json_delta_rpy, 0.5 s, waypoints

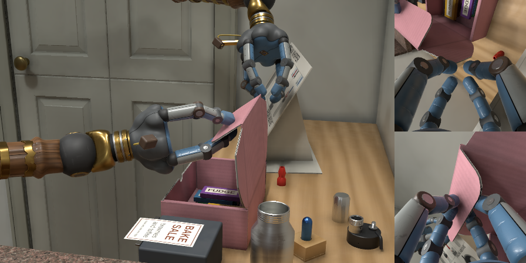R 765 -75 204, 93 33 16, -2 48 -88, 7, tips 0 -15 179, 14 1 179, 1 12 179, -13 -6 180. L 817 169 215, 18 -68 -71, -78 34 -52, 22, tips 0 21 179, 20 0 179, 0 -20 179, -20 0 179. Base. Camera 934 -1014 494, -22 93 -30, 97 23 0

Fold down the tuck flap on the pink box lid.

{"right": {"position": {"x": -7.4, "y": 0.3, "z": 16.3}, "rotation": {"roll": 7.9, "pitch": 10.5, "yaw": 1.8}, "grip": 0.14, "thumb": {"thumb_x": 0.0, "thumb_y": -12.3, "thumb_z": -0.4}, "index": {"index_x": 11.6, "index_y": -0.5, "index_z": -0.9}, "middle": {"middle_x": -1.1, "middle_y": 13.3, "middle_z": -0.4}, "ring": {"ring_x": -14.6, "ring_y": 5.8, "ring_z": -1.5}}, "left": {"position": {"x": 0.0, "y": 0.3, "z": 0.2}, "thumb": {"thumb_x": 0.0, "thumb_y": 0.3, "thumb_z": 0.4}, "index": {"index_x": 0.4, "index_y": 0.0, "index_z": 0.2}, "middle": {"middle_x": 0.0, "middle_y": -0.3, "middle_z": 0.2}, "ring": {"ring_x": -0.4, "ring_y": 0.0, "ring_z": 0.2}}, "base": {"forward": 0.0, "left": -0.1, "turn_left": 0.0}}
